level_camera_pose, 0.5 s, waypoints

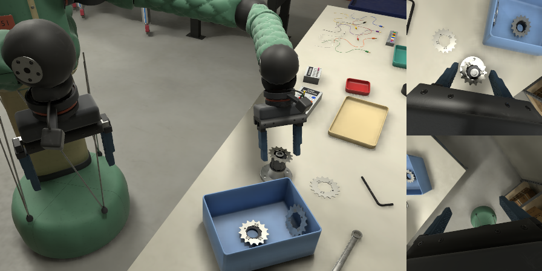R -210 447 450, 0 100 0, -88 0 -48, 110. L 187 612 675, 9 93 -36, -97 0 -24, 71. Camera 690, 0 64 77, 100 -1 0
R448612363500600500412500452110 L547653419509593464403500476071

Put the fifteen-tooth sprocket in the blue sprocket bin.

L546654419519555419403497476071
